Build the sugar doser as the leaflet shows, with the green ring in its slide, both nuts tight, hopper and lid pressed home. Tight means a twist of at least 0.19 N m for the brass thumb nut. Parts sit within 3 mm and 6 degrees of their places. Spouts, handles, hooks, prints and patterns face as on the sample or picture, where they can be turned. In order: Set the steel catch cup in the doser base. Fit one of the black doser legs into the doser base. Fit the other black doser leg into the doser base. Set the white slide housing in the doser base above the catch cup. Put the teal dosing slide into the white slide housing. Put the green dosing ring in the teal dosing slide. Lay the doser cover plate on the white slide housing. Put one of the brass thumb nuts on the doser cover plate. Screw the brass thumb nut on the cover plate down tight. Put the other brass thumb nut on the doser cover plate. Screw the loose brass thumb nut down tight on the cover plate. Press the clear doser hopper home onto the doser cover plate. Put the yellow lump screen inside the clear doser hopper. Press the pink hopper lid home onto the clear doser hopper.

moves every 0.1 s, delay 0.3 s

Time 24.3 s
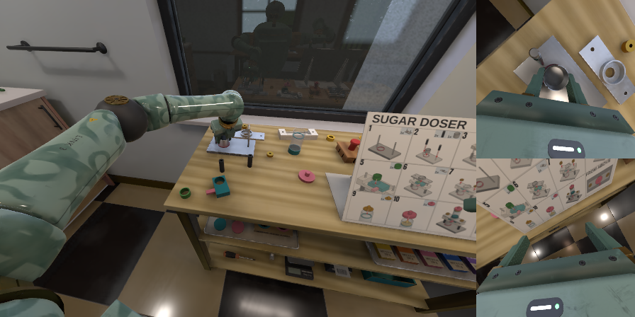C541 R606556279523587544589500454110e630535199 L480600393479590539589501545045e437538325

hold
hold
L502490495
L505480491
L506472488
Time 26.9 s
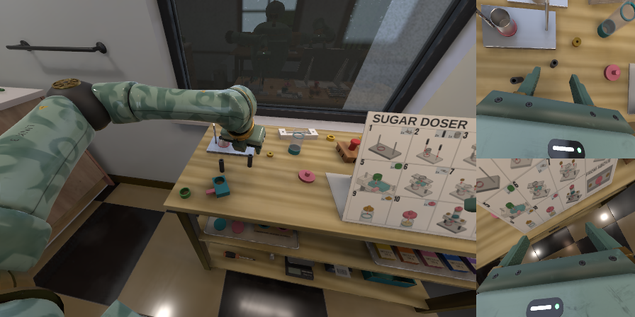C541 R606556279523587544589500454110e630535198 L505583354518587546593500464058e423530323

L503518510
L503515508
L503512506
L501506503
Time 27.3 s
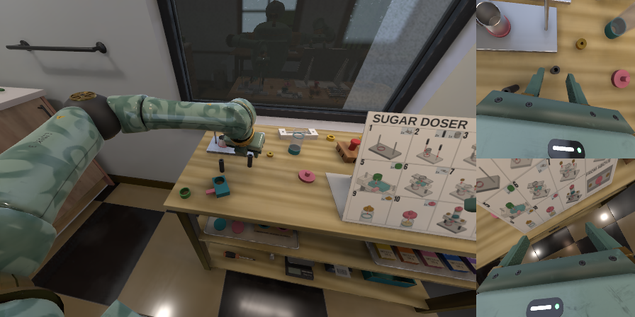C541 R606556279523587544589500454110e630534198 L506592359518587546593500463043e425536323

L500502500
hold
hold
L500499500500500500460
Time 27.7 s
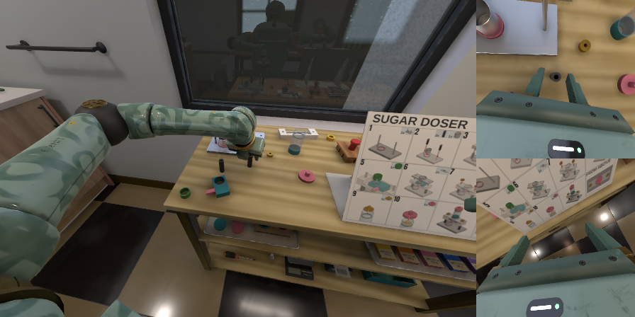C541 R606556279523587544589500454110e630534198 L507598362518587546593500463043e426540324

L500499500500500500460
L500499500500500500469
hold
hold
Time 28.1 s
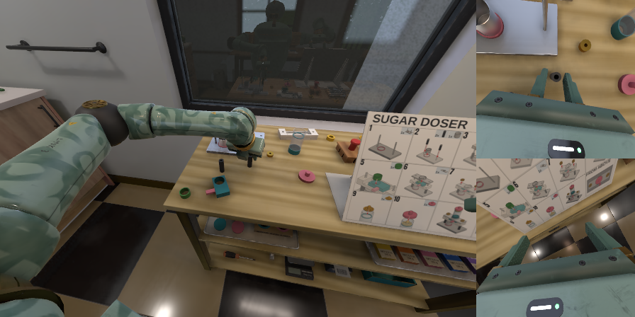C541 R606556279523587544589500454110e630534198 L507598362518587546593500463018e426540324

hold
L499489500e500491500
L499478501500501500500
L498470507500503500500
L496466515500504500500
L494462522500506500500
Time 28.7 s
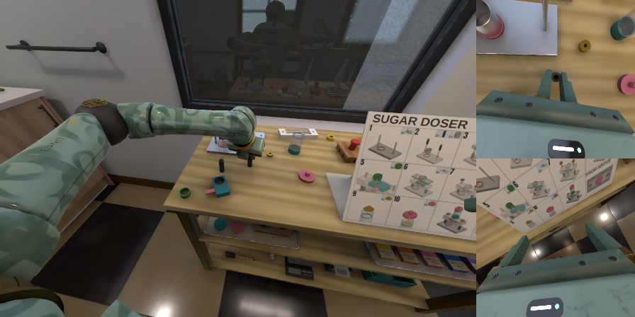C541 R606556279523587544589500454110e630534198 L507596362518587546593500463016e426538324

L494460526501507500500
L494461527501507500500
L494463526501507500500
L495469521501506500500
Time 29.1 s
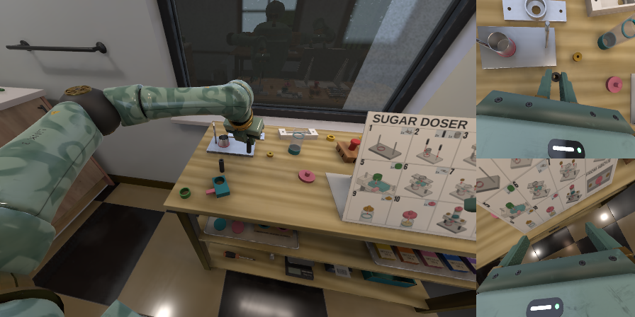C541 R606556279523587544589500454110e630535198 L506582368521587544591500458016e425532323

L496476516501504500500
L498488508501502500500
hold
hold
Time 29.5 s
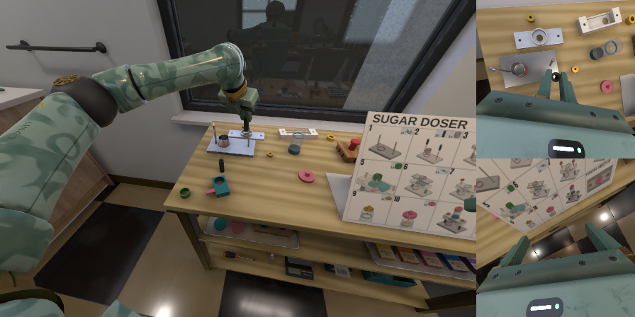C541 R606556279523587544589500454110e630534198 L504566379525587542586500448016e426528323

hold
L505500507
L510500515501500500500
L510503515
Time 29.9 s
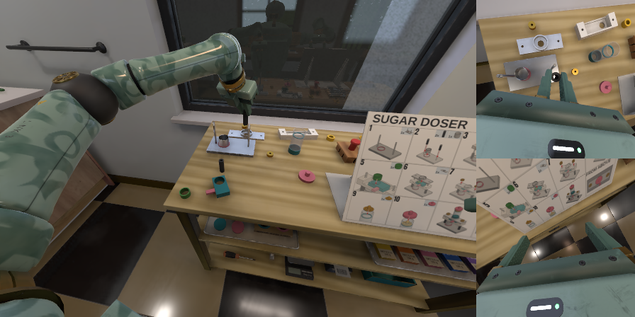C541 R606556279523587544589500454110e630535198 L503563382526587542585500447016e426527323

L506506510502500499500
L502507505
L500507501e499501500
L500505499
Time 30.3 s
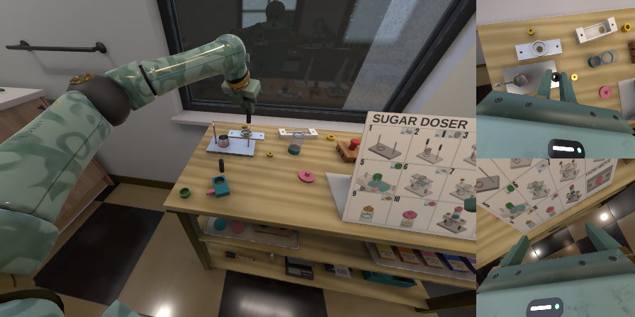C541 R606556279523587544589500454110e630534198 L507564387526587543585501447016e432528324

hold
hold
hold
L501502499501500501500
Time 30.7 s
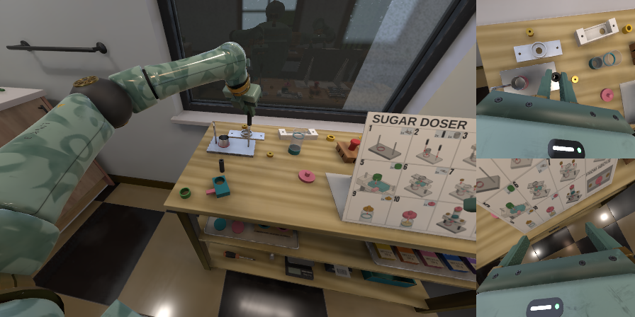C541 R606556279523587544589500454110e630535198 L507567388527586544585501447016e432529324

L502504498501500502500
L502505498501500503500
L501506498
L501507498
L500507498
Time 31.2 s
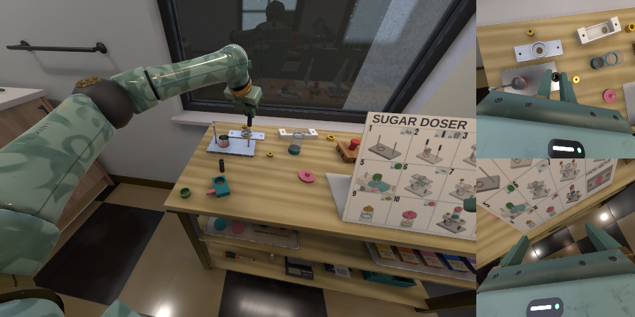C541 R606556279523587544589500454110e630535198 L508568388525586545585503447016e433529324

L500504498
hold
hold
L500506499499500498500
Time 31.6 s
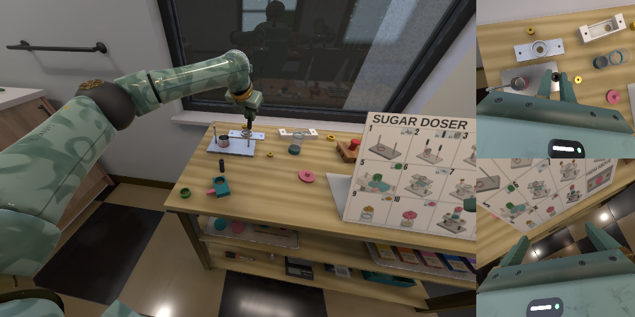C541 R606556279523587544589500454110e630535198 L508571387524586546585505447016e433530324

L498514500498500496500
L498522500
L499528500499500499500
L499532500
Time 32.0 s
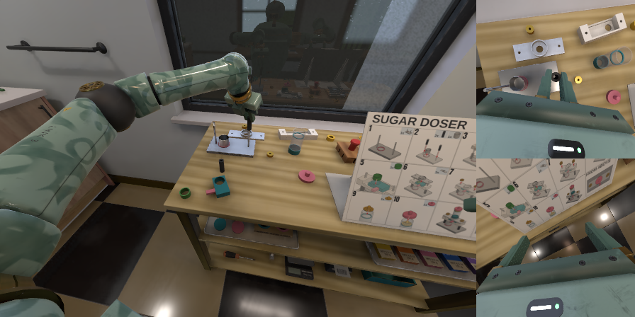C541 R606556279523587544589500454110e630535198 L507573388525586545585503447016e433531324

L499531500
L499525500
L499519499
L499511499
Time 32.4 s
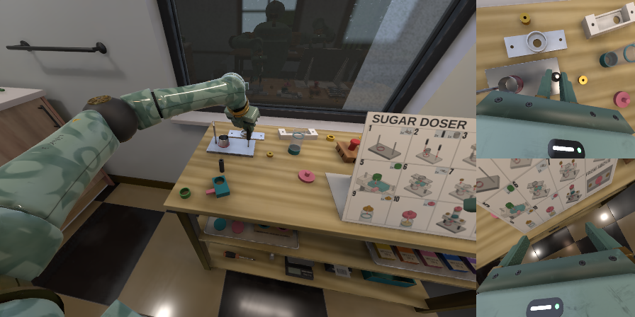C541 R606556279523587544589500454110e630535198 L507586388527586544585501447016e431538324

hold
hold
hold
L499499499500500500518
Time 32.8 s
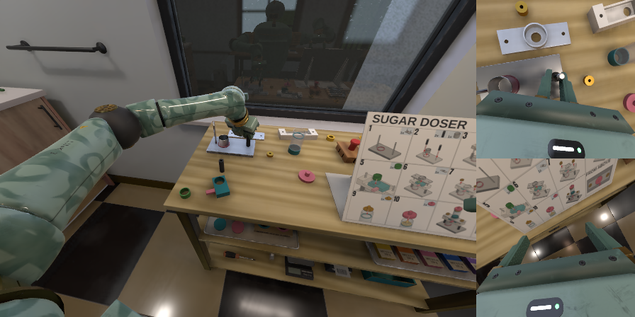C541 R606556279523587544589500454110e630535198 L507593388527586544584501447016e431542324

hold
hold
hold
hold
hold
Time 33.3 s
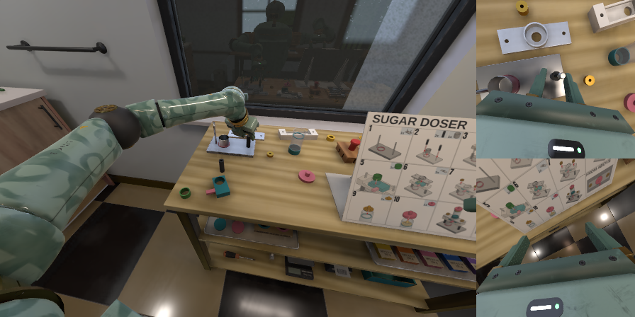C541 R606556279523587544589500454110e630535198 L507593388527586544585501447034e431542324

L497490495
L493482490e488487499
L488478483500499501500
L484480476499498501500
L478488469497496501500
L472494462497494501500
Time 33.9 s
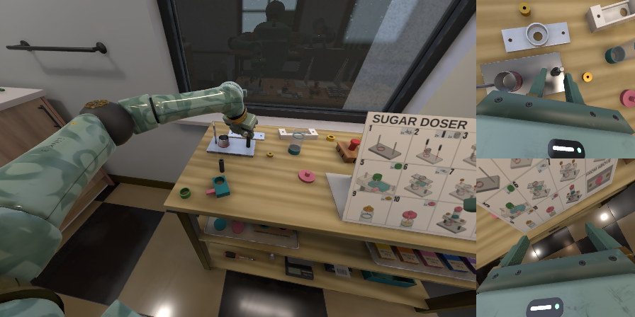C541 R606556279523587544589500454110e630535198 L505588385527586544585501447034e428540324

L470496457497493501500
L469496456496493501500
L470498458496494502500
L472498461497494502500
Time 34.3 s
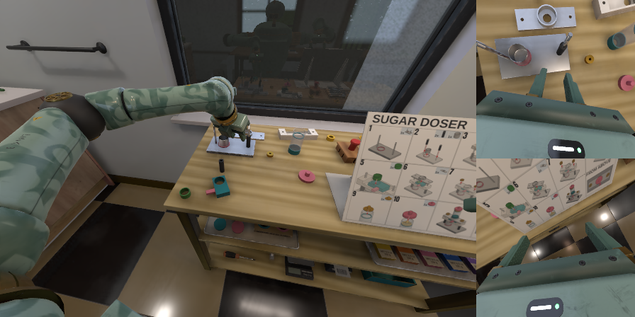C541 R606556279523587544589500454110e630535198 L495583370523587544588500453034e416535321

L477498468497495502500e480492489
L482499476497497501500e486493491
L490499486498498501500
hold
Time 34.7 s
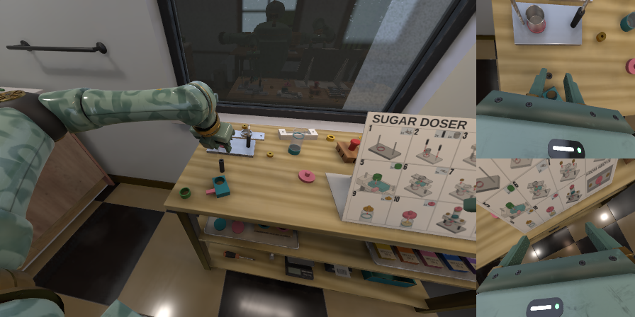C541 R606556279523587544589500454110e630535198 L483582353518589542592500461034e403533316

hold
hold
L500510504500500500509
L501520509
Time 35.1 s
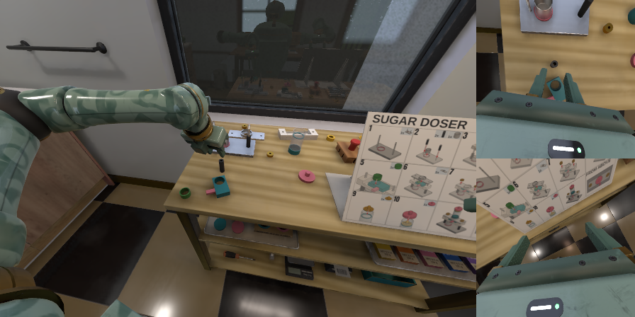C541 R606556279523587544589500454110e630535198 L479582348516590541593500464034e399531313

L502526511
L503527511
L503523510
L503518508
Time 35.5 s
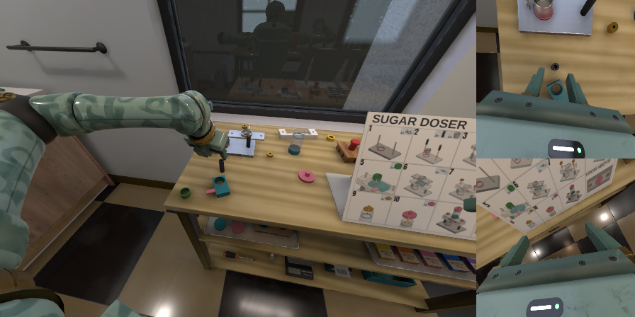C541 R606556279523587544589500454110e630535198 L480588350515590540593500464043e400533314

L502510504
L500503501
hold
hold
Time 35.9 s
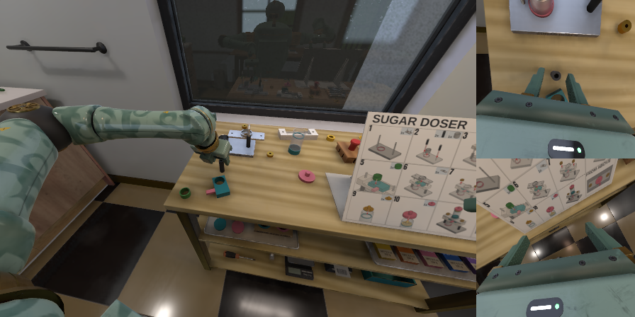C541 R606556279523587544589500454110e630535198 L481597354515590540593500464043e402538315

L500499500500500499460
L500499500500500499460
L500499499500500500460
hold
hold
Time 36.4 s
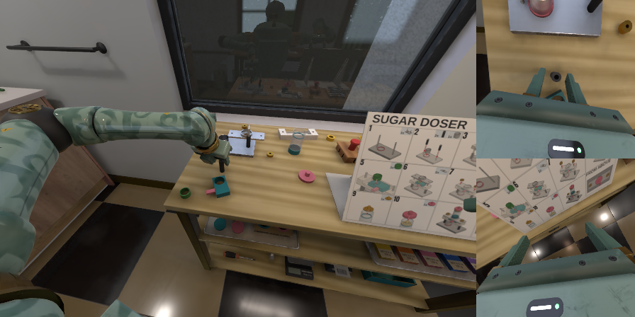C541 R606556279523587544589500454110e630535198 L481597355516590540593500464025e402539315

hold
L499500500
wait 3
L500490500
L499480502
L496473509500498500500
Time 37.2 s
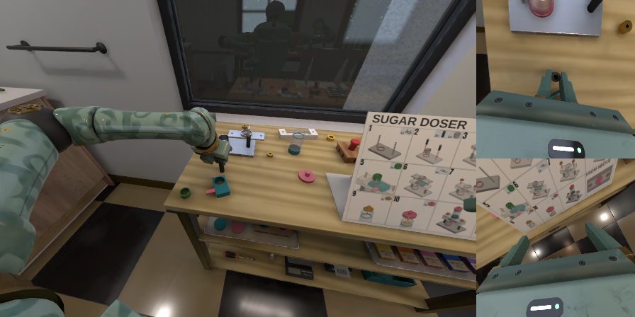C541 R606556279523587544589500454110e630535198 L481597355516590540593500464017e402539315

L494471519500496500500
L491470528500495500500
L489469533500494500500
L488468535500494500500
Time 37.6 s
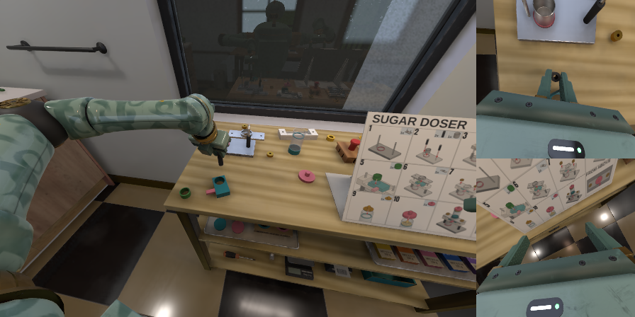C541 R606556279523587544589500454110e630535198 L480589358515590541594500466017e402536315

L488469535501494500500
L489470534501493500500
L489472532501494500500e513486504
L491477526501495500500
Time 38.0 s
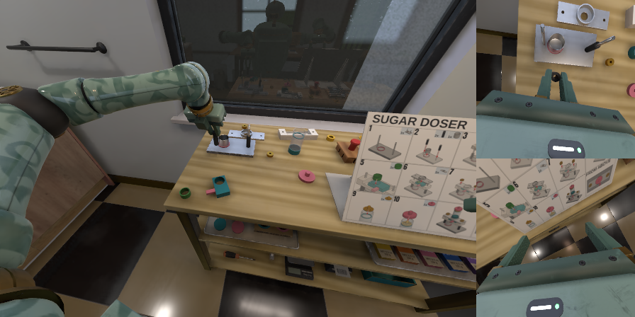C541 R606556279523587544589500454110e630535198 L475575372512590541596500474017e404531316

L493483519500496500500
L496491510
L499496503
L499499500501500500500
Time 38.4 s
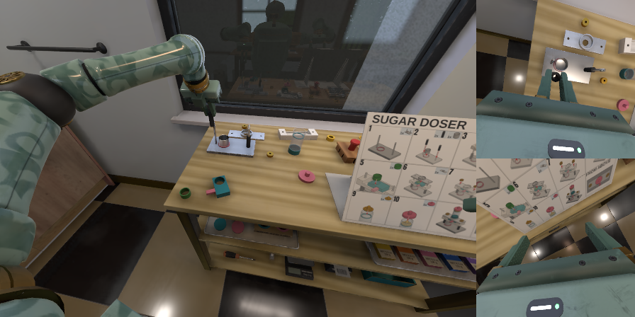C541 R606556279523587544589500454110e630535198 L471565385508590542598500482017e409526318

hold
L500500499
L500500500
L501501508
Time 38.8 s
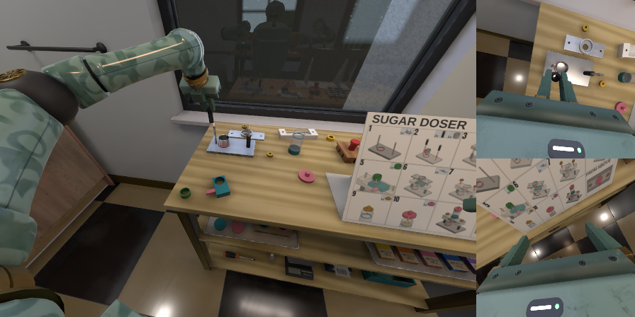C541 R606556279523587544589500454110e630535198 L470563387508590543599500483017e411525318

L501503516
L502506515500499501500
L501508511
L501508505
L500508501
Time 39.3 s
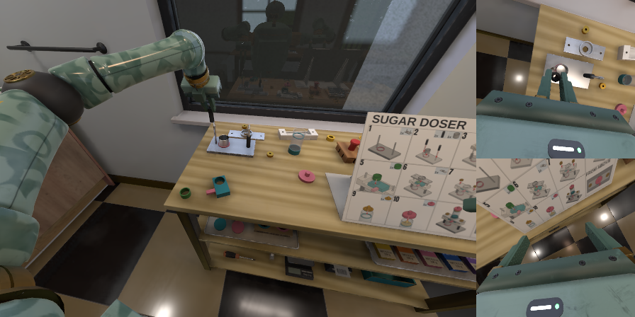C541 R606556279523587544589500454110e630535198 L471564391507590542599500483017e413526319

hold
L499502499
hold
hold
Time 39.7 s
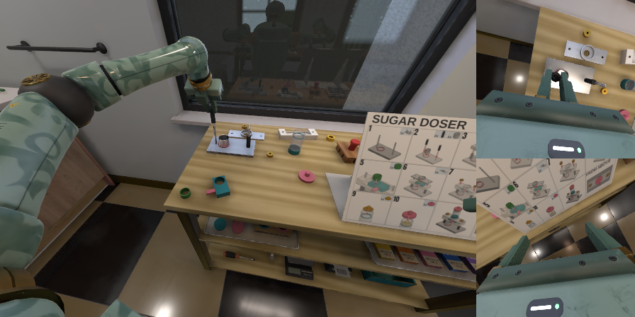C541 R606556279523587544589500454110e630535198 L471568394506590543599501484017e416527320

L501502499500500502500
L502504499500500503500
L502505499
L501505499500500501500
L500507499
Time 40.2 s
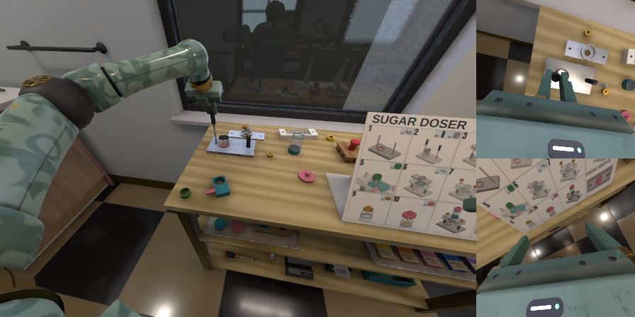C541 R606556279523587544589500454110e630535198 L471569394506590543599502484017e416528320

L500507499
L500507499
hold
hold
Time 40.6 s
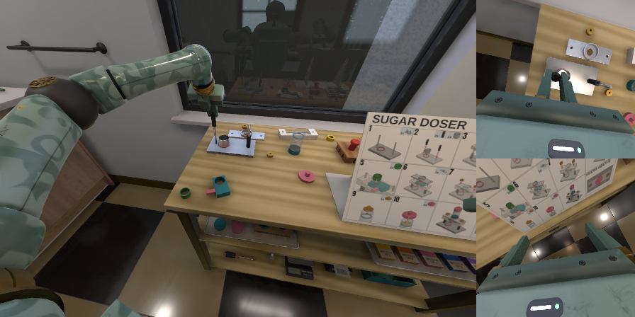C541 R606556279523587544589500454110e630535198 L472571394504590543599504484017e417529321

L497500500498501497500
L495496501497501494500
L495497501498500495500
L496500499
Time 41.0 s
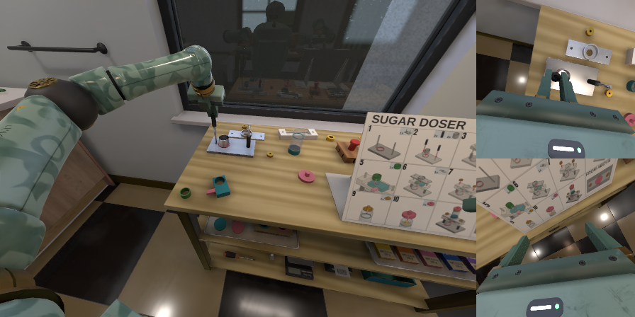C541 R606557279523587544589500454110e630535199 L472571394504590544599504484017e416529321

L497505499500499500500
L497507500
L497506500
hold
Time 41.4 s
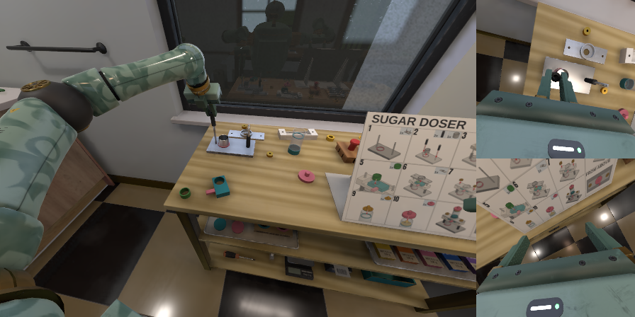C541 R606556279523587544589500454110e630535198 L471571394510590542598497483017e414530320

L497506500499500501500
hold
L497505500
L499500501498500503500
L500496502497500505500
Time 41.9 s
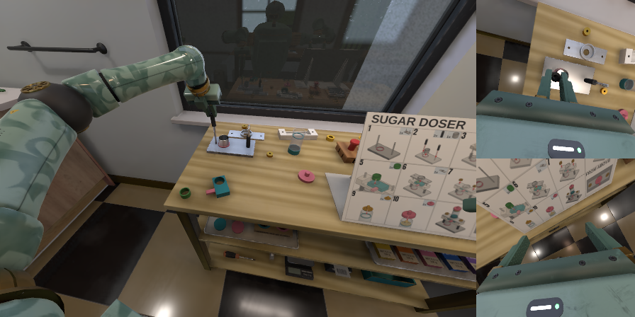C541 R606557279523587544589500454110e630535199 L471571394511590543599496483017e413530320

L501497502497500505500
L500501501
L499505500
L499507500
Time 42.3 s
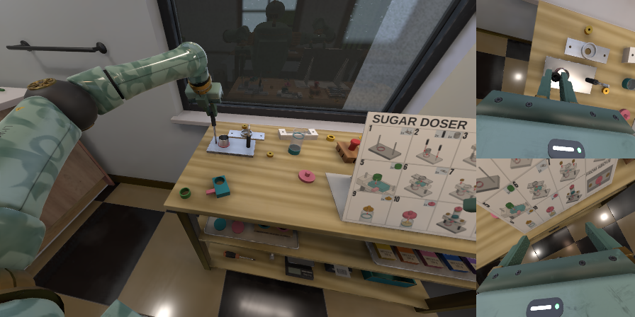C541 R606556279523587544589500454110e630535198 L471570394507592539599500483017e416529321

L499505501
hold
hold
hold
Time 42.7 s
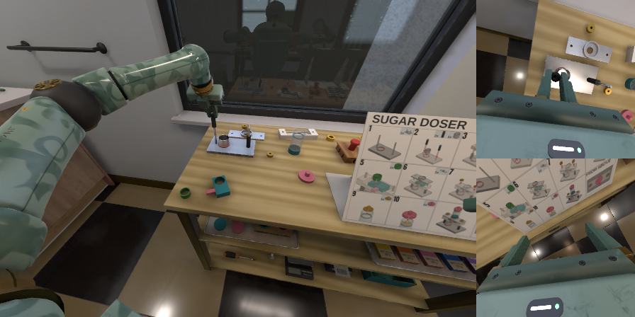C541 R606556279523587544589500454110e630535198 L471573394506592539599501483017e417530321

L499506499503500500500
L498514498504499499500
L498522498503499499500
L498528499501500500500e496509500
L498532500
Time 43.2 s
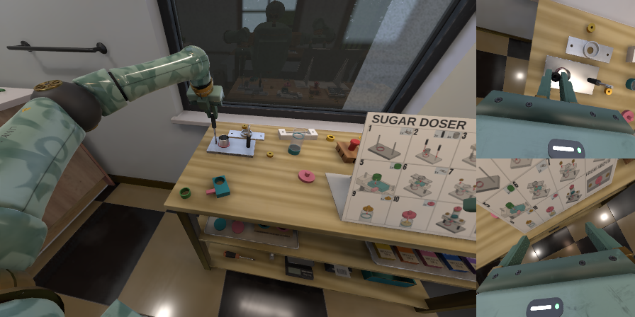C541 R606556279523587544589500454110e630535199 L471574394506591540599501483017e416530321

L498532500
L498526500
L498520500
L498512500
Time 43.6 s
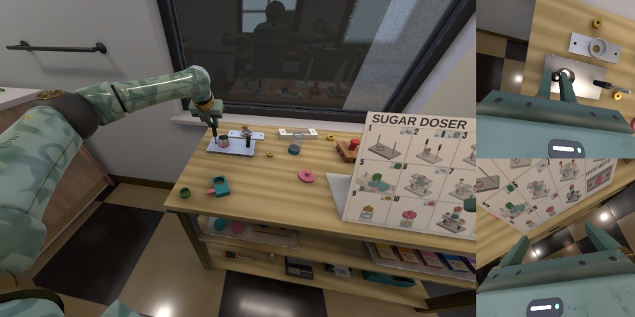C541 R606556279523587544589500454110e630535198 L471585394507590542599500483017e414535321

hold
hold
L498502500500500501517
hold
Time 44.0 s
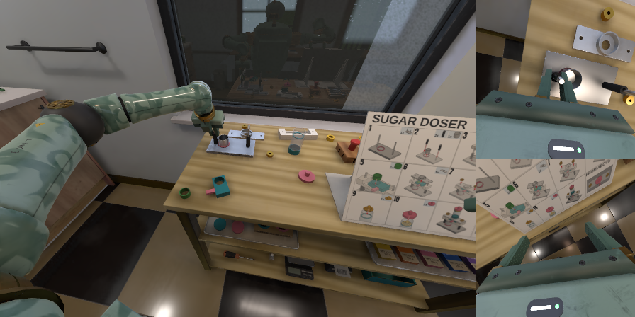C541 R606556279523587544589500454110e630535198 L471594394507590542599500483017e414539321

hold
hold
hold
hold
